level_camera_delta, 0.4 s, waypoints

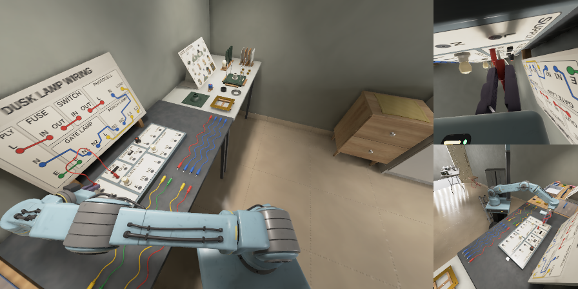R -510 595 280, 18 60 78, -98 1 22, 12. Base. Camera 677, 0 76 65, 100 0 0

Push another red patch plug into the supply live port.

R500508499500499501489 B500500500
